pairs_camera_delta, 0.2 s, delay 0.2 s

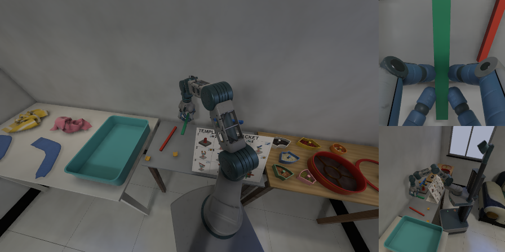R -17 -57 917, -1 67 74, -54 -63 56, 26, tips 0 -23 156, 22 0 156, 0 22 156, -22 0 156. Base. Head -15 48. Camera 1551, 0 -67 -74

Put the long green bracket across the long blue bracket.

position x=+93 y=-28 z=-33 rotation rx=-0.1 ry=+0.1 rz=-0.7 grip=-15 thumb thumb_x=+0 thumb_y=+8 thumb_z=-4 index index_x=-15 index_y=+0 index_z=-7 middle middle_x=+0 middle_y=-15 middle_z=-7 ring ring_x=+15 ring_y=+0 ring_z=-7 | base forward=+0 left=+0 turn_left=+0.0
